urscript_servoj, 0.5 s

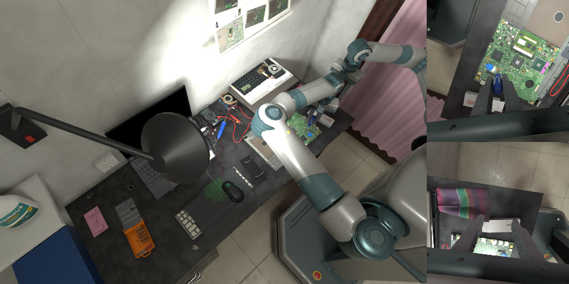R joints 68 61 -58 122 87 -106 -32, 497 -347 147, 0 0 -100, -100 1 0, 60. L joints 96 -4 -99 97 95 -80 -138, 472 -157 115, 0 1 -100, 85 53 0, 19. Torso joints 625. Base. Camera 252 577 1131, 39 -27 -88, -65 -76 -5
servoj([1.1837, 1.0653, -1.0163, 2.1267, 1.5196, -1.8479, -0.5574]) # right
rq_move(135) # right
servoj([1.6779, -0.0723, -1.7251, 1.6853, 1.6587, -1.4022, -2.4134]) # left
rq_move(217) # left
set_torso([0.625])
set_base([0.000, 0.000, 0.0000])

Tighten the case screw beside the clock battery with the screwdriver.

servoj([1.6644, -0.0705, -1.7160, 1.6829, 1.6463, -1.4152, -2.6676]) # left
rq_move(255) # left
set_base([0.000, 0.000, -0.0002])
